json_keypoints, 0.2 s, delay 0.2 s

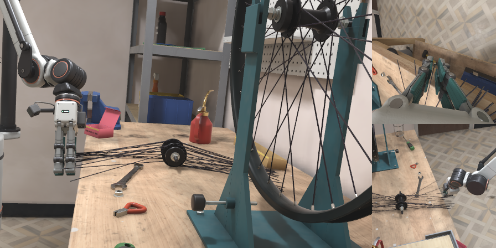R 563 -27 -5, 39 -33 -86, -58 64 -50, 13. Camera 1302 -673 275, -52 84 -15, 84 54 10
{"arm": {"points": [516.8, 12.8, 98.7, 572.6, -37.4, 3.6, 553.6, -16.2, -13.0]}}

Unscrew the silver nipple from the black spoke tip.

{"arm": {"points": [579.9, -44.8, 112.7, 579.6, -39.3, -8.4, 553.7, -18.7, -2.7]}}
